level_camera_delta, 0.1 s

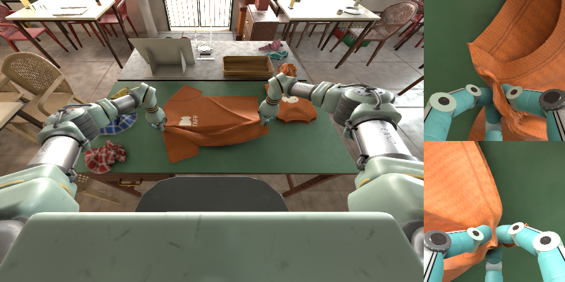R 286 610 500, 4 100 0, 49 -2 -87, 3, tips 0 -11 144, 8 4 144, -8 4 143. L -290 647 485, -3 100 -1, 36 2 93, 1, tips 0 12 144, 4 -5 141, -6 -5 141. Base. Head 0 58. Camera 1513, 0 85 53, 100 0 0

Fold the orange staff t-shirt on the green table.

R501471492502508501523t500524484i470483473m530483473 L499458499502494499521t500476485i475517477m524515479 B500500500 E499499
